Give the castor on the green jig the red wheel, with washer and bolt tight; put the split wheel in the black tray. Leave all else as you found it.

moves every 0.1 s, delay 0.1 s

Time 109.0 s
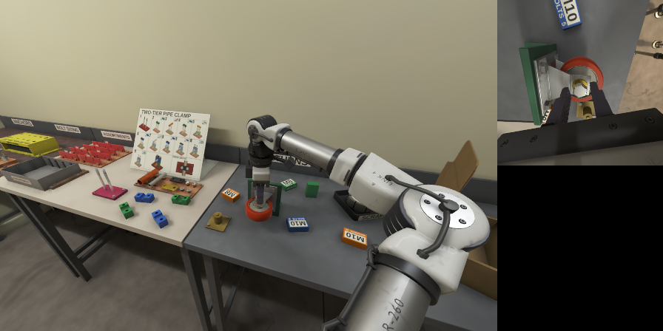C530 R507591367500600500508500400033e564546298

R500501500500442500500
R500501500500442500500
R500500500500442500500e500502501
R500500500500442500500
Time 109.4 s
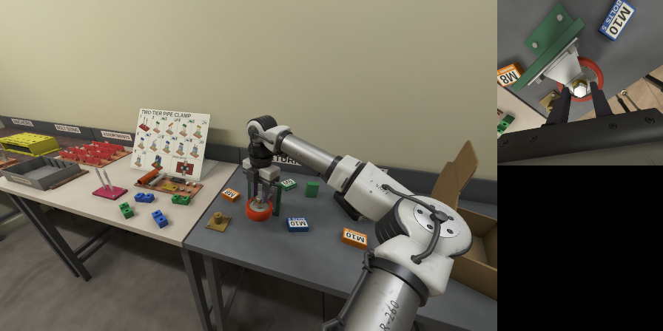C530 R506592367500600500577500437033e565553300

R500499500500442500500e500500500
R500500500500442501500e500496498
R500500500500442500500
R501500499500442500500e500503501
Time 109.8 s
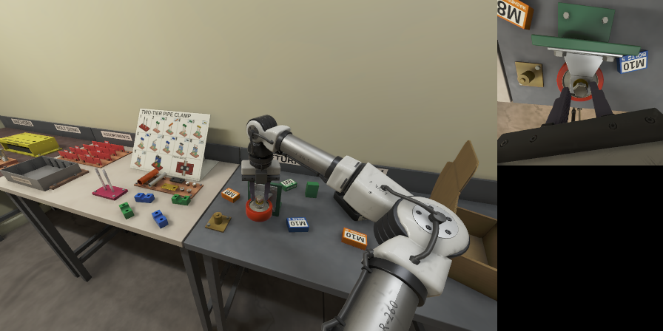C530 R506591367500600500599500512033e565553300

R500500500500442500500e500499500
R500500500500442500500
R500500500500442500500e500497499
R500501500500442501500e500498499
